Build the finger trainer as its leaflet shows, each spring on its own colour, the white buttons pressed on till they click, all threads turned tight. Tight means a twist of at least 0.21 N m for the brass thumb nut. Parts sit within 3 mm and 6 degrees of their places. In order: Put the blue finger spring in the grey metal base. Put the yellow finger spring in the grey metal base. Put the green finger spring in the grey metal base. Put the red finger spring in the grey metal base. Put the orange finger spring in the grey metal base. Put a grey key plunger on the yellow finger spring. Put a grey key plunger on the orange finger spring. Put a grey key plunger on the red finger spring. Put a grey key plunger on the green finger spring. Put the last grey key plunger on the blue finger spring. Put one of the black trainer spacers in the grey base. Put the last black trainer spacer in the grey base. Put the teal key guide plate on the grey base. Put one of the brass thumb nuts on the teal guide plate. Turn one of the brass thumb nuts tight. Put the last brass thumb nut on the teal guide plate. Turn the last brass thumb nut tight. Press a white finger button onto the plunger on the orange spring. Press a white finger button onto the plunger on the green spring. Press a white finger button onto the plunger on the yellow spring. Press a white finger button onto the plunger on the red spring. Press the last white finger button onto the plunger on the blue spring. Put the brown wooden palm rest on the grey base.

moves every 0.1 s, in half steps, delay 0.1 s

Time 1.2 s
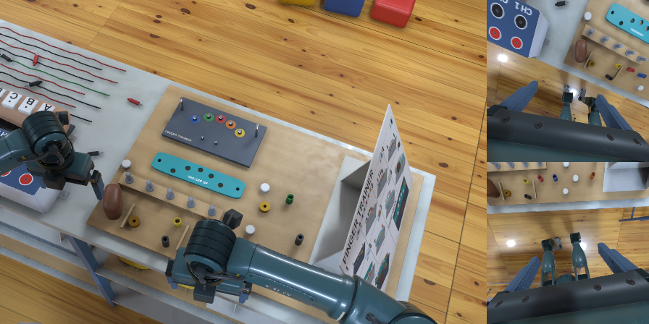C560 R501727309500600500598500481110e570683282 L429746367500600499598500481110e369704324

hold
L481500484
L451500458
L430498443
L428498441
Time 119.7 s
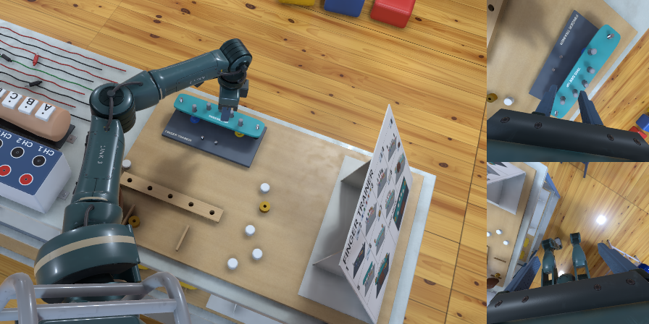C560 R544727262500600500531500405110e554683188 L509775439494600500497500600042e451715397

L545532411501442496500
L545534409501440496500
L543532409499442496500
L543532411499442496500
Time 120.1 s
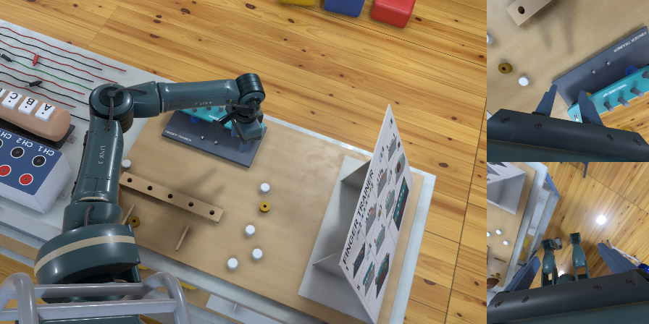C560 R544727262500600500531500405110e554683188 L519782419496600499454499589042e450716397

L545532411501442496500
L545532411501442496500
L545532411500442498500
L542532415500442498500e542508496
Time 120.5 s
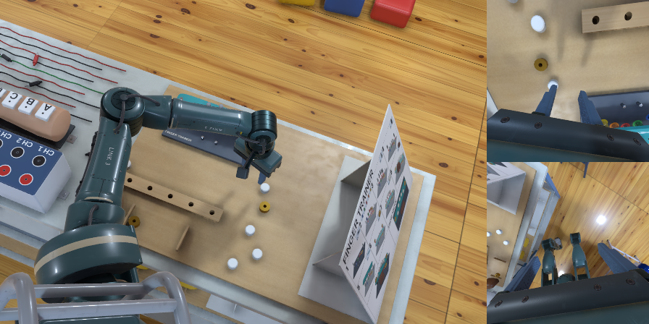C560 R544727262500600500531500405110e554683188 L529789400499600499421500561042e454718397

L535526426500450498500e544504495
L525518448500466498500
L514512470500480498500
hold
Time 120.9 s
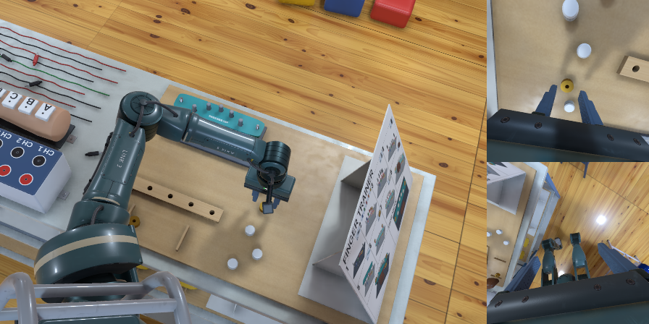C560 R544727262500600500531500405110e554683188 L536794386500600500406500533042e463720396

L502500498500498500500
hold
hold
L497512504
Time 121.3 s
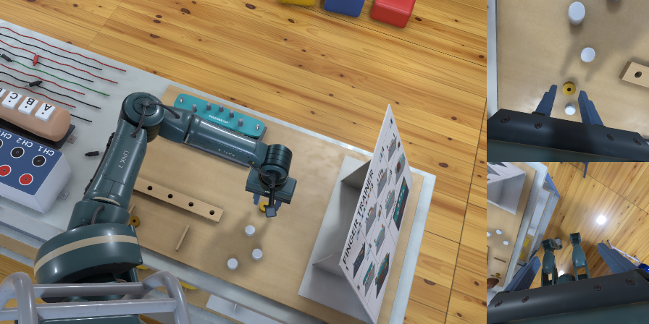C560 R544727262500600500531500405110e554683188 L536794385500600500405500531042e464720396

L497524505500498500500
L497528504
L500524500
L500518500
